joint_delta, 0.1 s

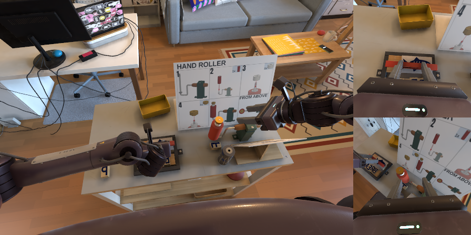R joints 107 106 -119 130 -42 1 -109, 421 -291 215, 51 44 -74, 64 -77 -1, 54. L joints 48 32 -88 113 -45 -76 -48, 426 30 70, 62 -2 -78, -3 -100 0, 49. Torso joints 844. Base. Head -8 56. Camera 125 -12 693, 55 -8 -83, -14 -99 0

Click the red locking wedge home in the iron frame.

R500500500500500500500500 L442511510565481424519490 B500500500
